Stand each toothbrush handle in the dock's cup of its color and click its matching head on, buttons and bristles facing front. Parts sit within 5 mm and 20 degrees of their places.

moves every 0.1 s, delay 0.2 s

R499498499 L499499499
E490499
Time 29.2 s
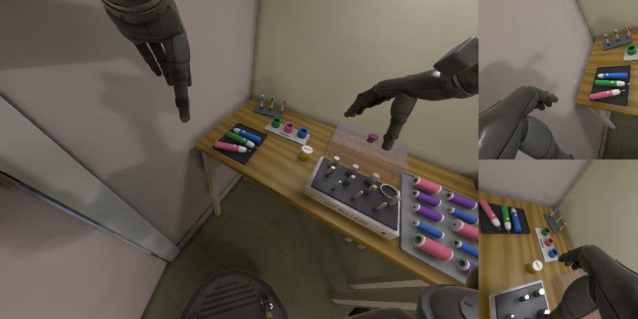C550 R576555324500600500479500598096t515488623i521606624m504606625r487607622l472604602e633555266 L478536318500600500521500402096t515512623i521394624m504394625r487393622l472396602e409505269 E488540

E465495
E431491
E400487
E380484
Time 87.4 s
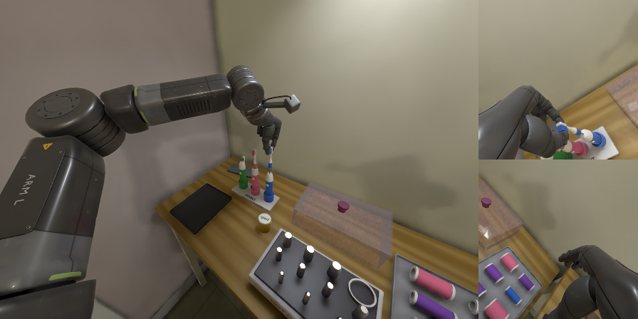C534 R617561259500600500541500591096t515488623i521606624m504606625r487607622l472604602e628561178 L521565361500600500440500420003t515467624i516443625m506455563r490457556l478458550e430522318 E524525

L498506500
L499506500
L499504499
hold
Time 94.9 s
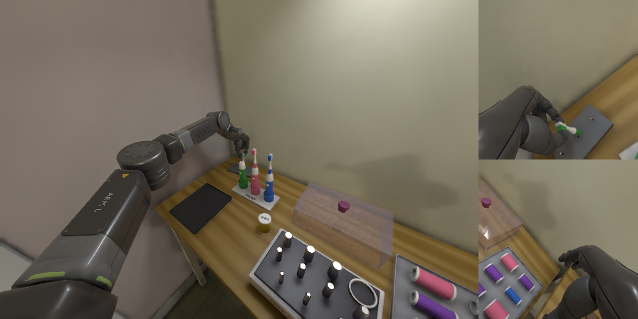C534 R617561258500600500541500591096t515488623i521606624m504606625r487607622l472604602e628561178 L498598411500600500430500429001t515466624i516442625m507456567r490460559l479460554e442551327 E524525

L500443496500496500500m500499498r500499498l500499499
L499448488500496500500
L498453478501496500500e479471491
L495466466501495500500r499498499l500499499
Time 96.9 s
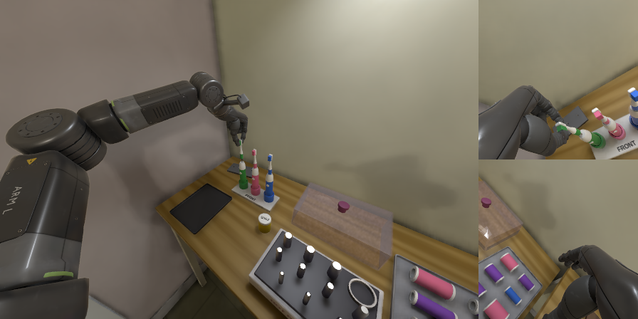C534 R617561259500600500541500591096t515488623i521606624m504606625r487607622l472604602e628561178 L497567381501600501442501418002t515466624i516442625m507455563r490457555l478458551e418529317 E524525

hold
L499500499
hold
Lt503478492i504522491
L499503499t504468485i506532483r500500501
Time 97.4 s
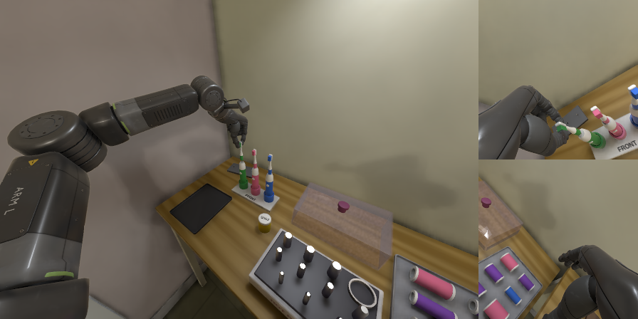C534 R617561259500600500541500591096t515488623i521606624m504606625r487607622l472604602e628561178 L497569381501600502442502418002t515466624i516442625m507455563r490457555l478458551e417530317 E524525

L499506499t505466483i507533481
L499508499t505465483i506534481
L499510499
L498510500
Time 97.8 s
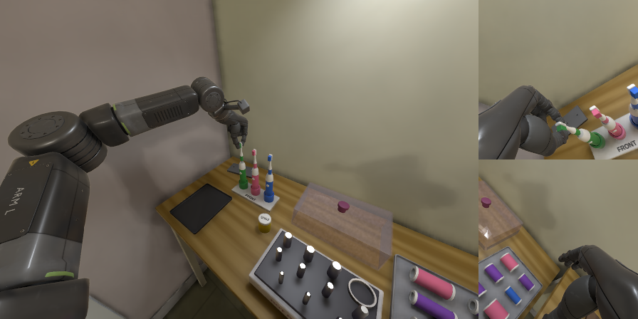C534 R617561259500600500541500591096t515488623i521606624m504606625r487607622l472604602e628561178 L497569381501600502442502418001t514465624i517443625m507455563r490457556l478458551e417530317 E524525

L498511500
L498512500
L498513500
hold
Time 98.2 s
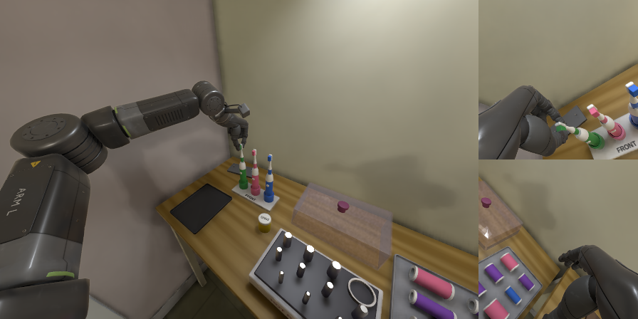C534 R617561259500600500541500591096t515488623i521606624m504606625r487607622l472604602e628561179 L498571381501600502442503418001t513465624i516443625m507455563r490457556l478458551e417531318 E524525

hold
L497505501
L498500501t509466483r500500499
L498497500
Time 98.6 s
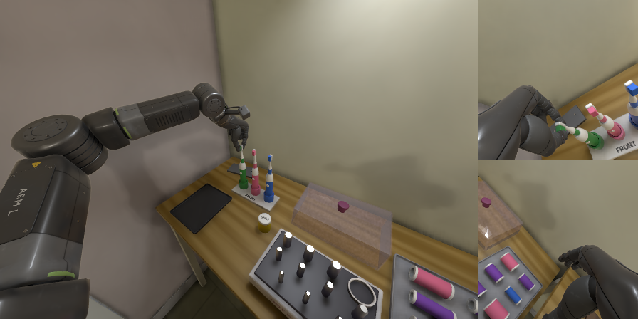C534 R617561259500600500541500591096t515488623i521606624m504606625r487607622l472604602e628561179 L498572381501600502442503418001t513465624i516443625m507455563r490457556l478458551e417532318 E524525

L499494500
hold
hold
hold
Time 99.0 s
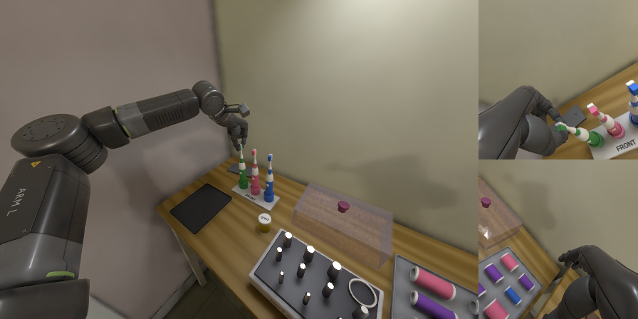C534 R617561259500600500541500591096t515488623i521606624m504606625r487607622l472604602e628561178 L497571381500600501442501418001t515465624i516443625m507455563r490457556l478458551e417531317 E524525

hold
hold
L499501499t504473488i504526487e499497498
L499503499t501490497i501509497
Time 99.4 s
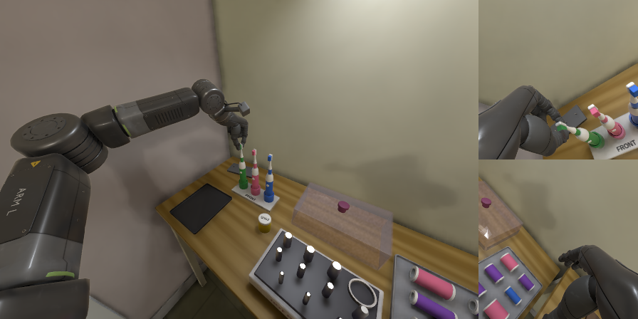C534 R617561259500600500541500591096t515488623i521606624m504606625r487607622l472604602e628561178 L497571381500600502442502418001t516465624i516443625m507455563r490457556l478458551e417531317 E524525

L499502499t500501500i500499500
Lt500501500i499499500
Lt500502500i500499500
Lt501502500i500499500
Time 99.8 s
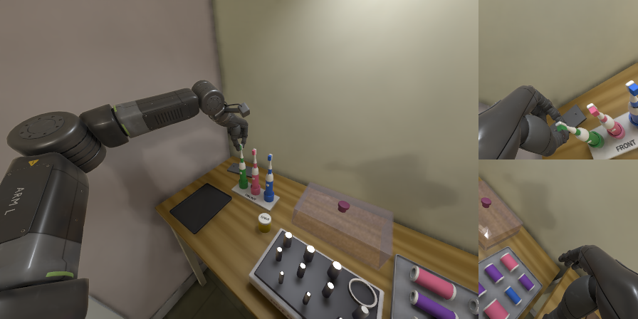C534 R617561259500600500541500591096t515488623i521606624m504606625r487607622l472604602e628561178 L497571381501600501442502418003t515466624i516441626m507455563r490457556l478458551e417530317 E524525

L499500500t500505500i499495500m500500502r500501501l500501501
L499498500t500506500i499493500m500499504r500501502
L499481499t500504500i499495500m500500505r500502506l501502505
L498460497t500501500m499502507r500501504l501501504
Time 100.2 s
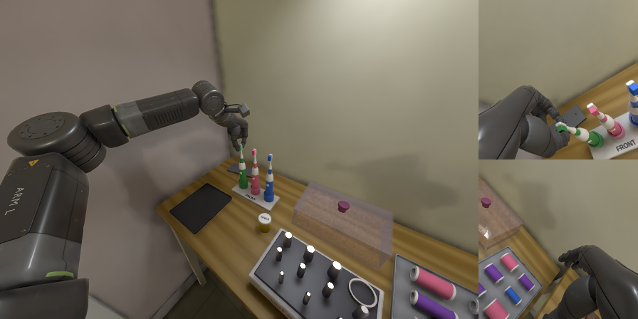C534 R617561259500600500541500591096t515488623i521606624m504606625r487607622l472604602e628561178 L497572381500600501442501418007t516469624i516439626m507455563r490457556l478458551e417530317 E524525

L489457486m499502506r500501507l501501506
L478469473r500501505e478490485
L473483468m500500502l500501504
L475492470m500500502
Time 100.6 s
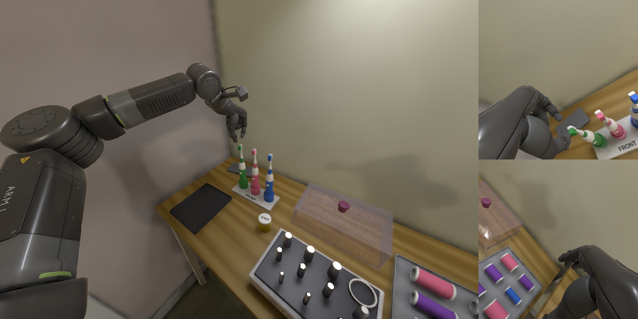C534 R617561258500600500541500591096t515488623i521606624m504606625r487607622l472604602e628561178 L494558377500600502442502418012t515473624i515434626m506457572r490459563l479460557e413526313 E524525

L483498481r500500501
L493499492
L499499498
hold
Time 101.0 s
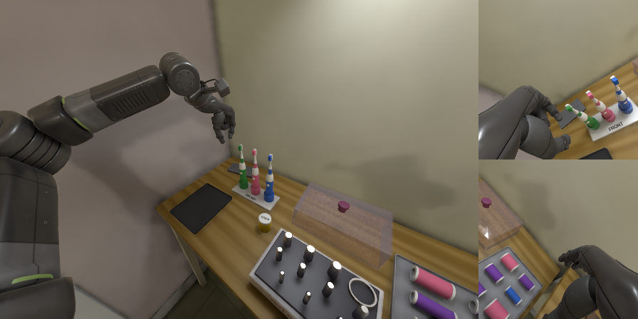C534 R617561259500600500541500591096t515488623i521606624m504606625r487607622l472604602e629561179 L486555368501600502443502418012t515473624i515434626m506457574r490460566l478461560e405527309 E524525

hold
hold
hold
hold
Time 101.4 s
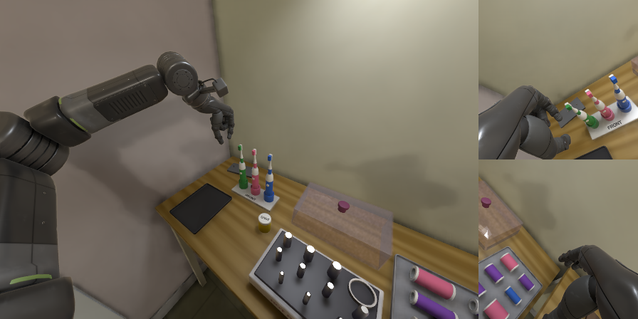C534 R617561259500600500541500591096t515488623i521606624m504606625r487607622l472604602e628561178 L486555367500600502442502418012t515473624i515434626m506457574r490460566l478461560e405527309 E524525

hold
hold
hold
hold
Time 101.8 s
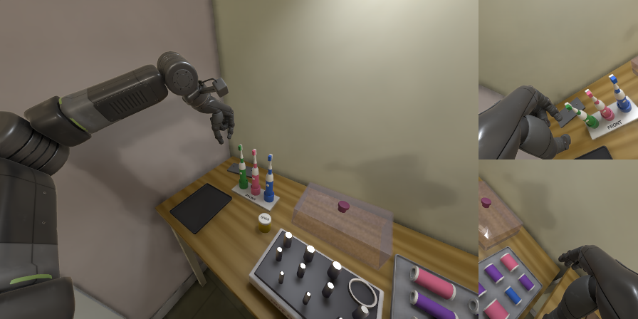C534 R617561259500600500541500591096t515488623i521606624m504606625r487607622l472604602e628561178 L486555367500600501442501418012t515473624i515434626m506457574r490460566l478461560e405527309 E524525

hold
hold
hold
hold
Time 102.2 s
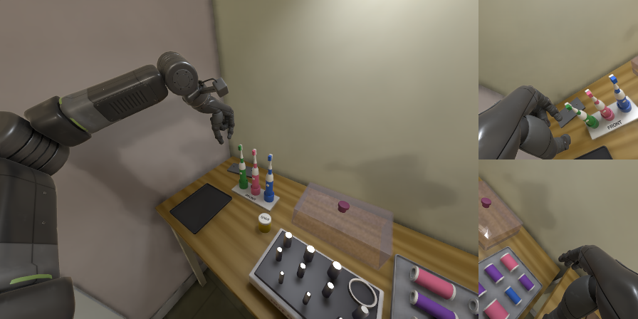C534 R617561259500600500541500591096t515488623i521606624m504606625r487607622l472604602e628561178 L486555367500600501442501418012t515473624i515434626m506457574r490460566l478461560e405527309 E524525

done
